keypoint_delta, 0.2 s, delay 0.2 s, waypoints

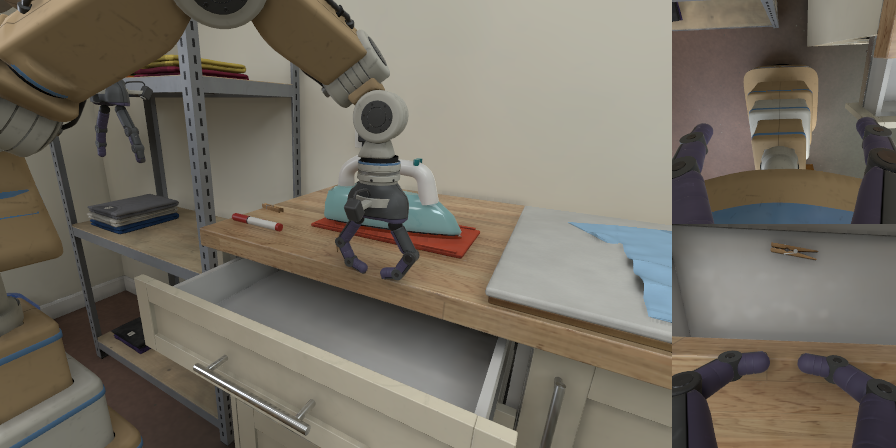R 62 246 500, 0 100 0, -85 0 53, 22, tips 0 -20 130, 0 19 131. L -457 99 770, 0 100 0, 85 0 -53, 126, tips 0 75 146, 0 -74 147. Camera 1156, 0 31 95, 100 -2 0

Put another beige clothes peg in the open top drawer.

R489482528506501501495501499t500498500i500502500 L499500499
